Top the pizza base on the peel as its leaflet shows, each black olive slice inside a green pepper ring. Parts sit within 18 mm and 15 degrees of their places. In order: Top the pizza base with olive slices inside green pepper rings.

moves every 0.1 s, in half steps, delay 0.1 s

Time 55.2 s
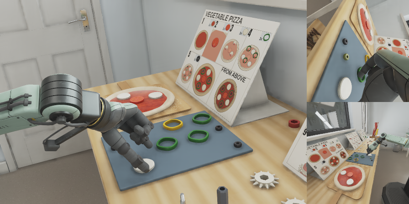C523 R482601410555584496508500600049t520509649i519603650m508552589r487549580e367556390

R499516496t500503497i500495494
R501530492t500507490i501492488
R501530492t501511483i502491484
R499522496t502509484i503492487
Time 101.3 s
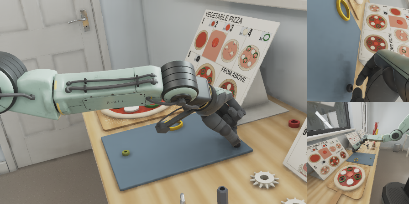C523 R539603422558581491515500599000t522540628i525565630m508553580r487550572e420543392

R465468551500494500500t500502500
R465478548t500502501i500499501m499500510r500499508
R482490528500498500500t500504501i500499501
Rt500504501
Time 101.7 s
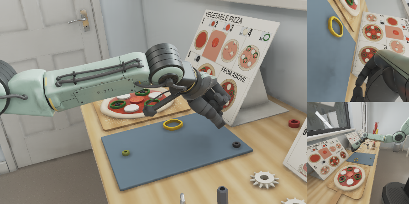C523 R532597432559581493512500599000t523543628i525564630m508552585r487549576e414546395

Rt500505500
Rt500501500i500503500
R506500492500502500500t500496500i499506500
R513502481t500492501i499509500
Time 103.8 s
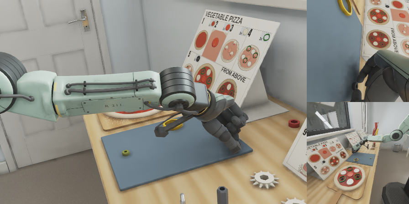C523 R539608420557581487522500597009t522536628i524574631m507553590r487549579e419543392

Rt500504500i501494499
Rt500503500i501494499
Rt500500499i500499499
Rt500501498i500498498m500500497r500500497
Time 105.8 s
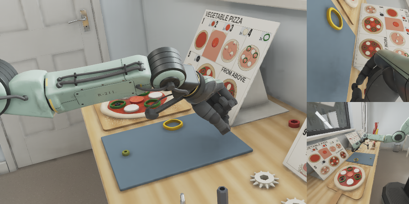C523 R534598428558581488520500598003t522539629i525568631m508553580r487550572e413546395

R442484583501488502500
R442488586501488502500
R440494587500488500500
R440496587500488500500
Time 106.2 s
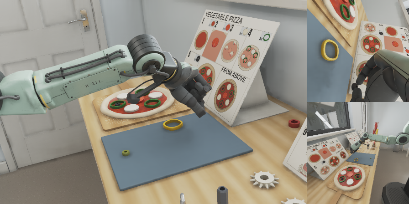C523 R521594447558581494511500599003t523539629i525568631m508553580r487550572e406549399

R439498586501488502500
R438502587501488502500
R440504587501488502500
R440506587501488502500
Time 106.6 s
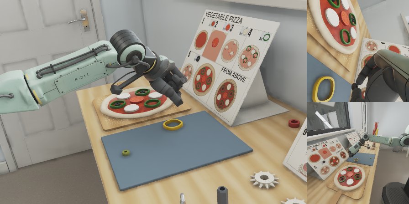C523 R508594466558581499502500600003t523539629i525568631m508553580r487550572e399551403

R441512585500488500500
R442516580500488500500
R450520568501488502500
R460526558501490502500
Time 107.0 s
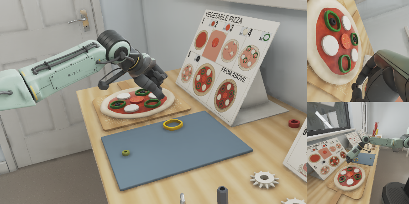C523 R495596485558581503493501600003t523539629i525568631m508553580r487550572e396551407

R471530543503494500500
R479530528
R490526513501498502500t500504498i500497499r499500499
R495518504
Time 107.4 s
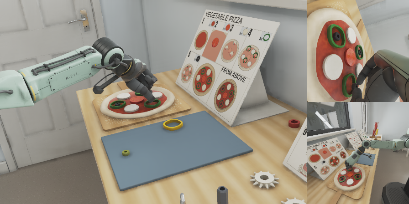C523 R488603496558581507489500599003t523539629i525568631m508553580r487550572e395551409

R500510500
hold
hold
hold
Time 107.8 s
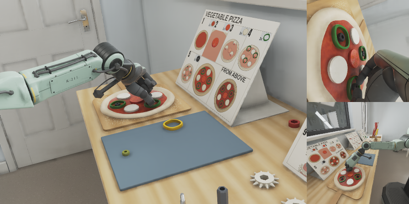C523 R487605496557582507488500599002t522539628i524568631m508553580r486550571e395551410

Rt500502499i500498499
R500502500t500499500i500499500
R500500500i500501500
R500496500t500499500
R500490500t500499500i500503500m500500501
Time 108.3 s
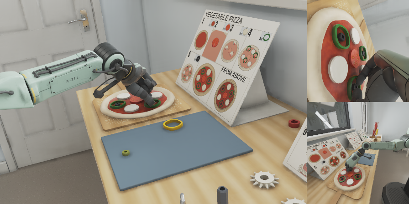C523 R487605496557582507488500599003t522538628i524568631m508553580r486550571e395551410

R499484498t500496500i499507499m500500503r500499504
R497472497t500493501i498510500m500500507r500499506
R495460497t500491501i498511500m500500507r501499506
R491446492t500491500i499511499r501500504
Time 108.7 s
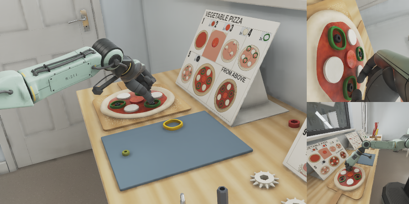C523 R487601496557582507488500599011t522534628i524575631m508553584r486549575e394551409

R487436488i499507499m500500503
R480426480r500500502
R474420475t501500500
R471426472t500501500
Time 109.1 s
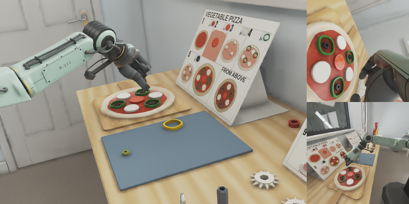C523 R484587493557582507488499599024t522526628i522586630m508552589r487549579e392552407

R472438474t500501500
R476458478
R480476483
R488490489
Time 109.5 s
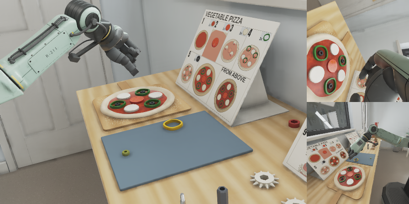C523 R478574488557582508488499599024t522527629i522586630m508552590r487549580e388553404

hold
hold
hold
hold
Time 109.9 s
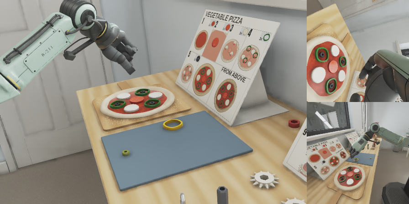C523 R476573486557582507488500599024t522527629i522586630m508552590r487549580e387553404

hold
hold
hold
hold
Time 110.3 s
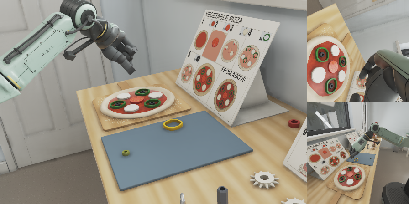C523 R476573486557582507488500599024t522527629i522586630m508552590r487549580e387553404

hold
hold
hold
hold
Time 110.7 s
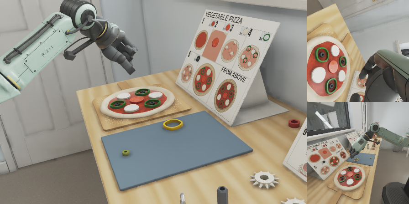C523 R476573486557582507488500599024t522527629i522586630m508552590r487549580e387553404

done
